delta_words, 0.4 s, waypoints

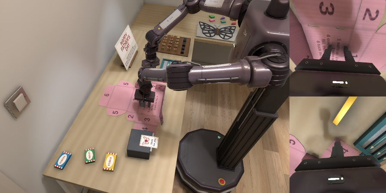R 57 905 1043, 0 100 0, 88 0 48, 0. L 22 924 785, 3 99 17, -98 0 19, 40. Base. Camera 939, 2 74 68, 100 -2 0

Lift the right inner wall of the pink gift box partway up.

R right 19 down 20 away 27 tipaway 0 L right 2 down 12 tipaway 0 B500500500
